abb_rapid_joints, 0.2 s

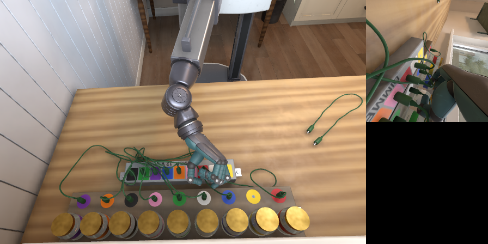R joints 8 78 194 68 -41 -152, 880 -4 74, 86 -11 -50, 13 99 0, 7, tips 18 29 104, 18 67 105, 6 36 86, -8 31 78, -18 32 70. Torso joints 609. Base. Camera 1026 -17 582, -55 -11 -83, -12 99 -5
MoveAbsJ [8.2,77.9,193.6,68.2,-41.3,-152.1], vmax, fine, tool0;
g_MoveTo 7.3;
Set_thumb [17.5,29.1,104.1];
Set_index [17.8,66.6,105.3];
Set_middle [6.2,36.1,86.1];
Set_ring [-8.2,31.2,77.9];
Set_little [-18.1,32.3,70.3];
Set_torso [608.7];
Set_base [0.0,0.0,0.0];

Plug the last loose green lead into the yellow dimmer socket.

MoveAbsJ [8.2,78.3,191.7,67.8,-41.5,-151.6], vmax, fine, tool0;
g_MoveTo 7.4;
Set_thumb [17.5,28.5,103.8];
Set_index [17.2,66.9,104.5];
Set_middle [6.2,35.8,86.0];
Set_ring [-8.3,31.0,77.3];
Set_little [-17.6,32.5,70.5];
